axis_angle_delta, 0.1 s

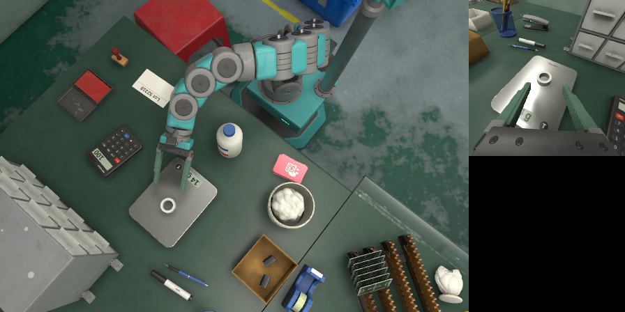R 647 19 73, 74 33 -59, 41 -91 0, 66. Camera 662 265 1060, -19 -15 -97, -64 77 0

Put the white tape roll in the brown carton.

position: 1.5 1.2 0.1; rotation: -0.69 0.72 -0.02 0.1
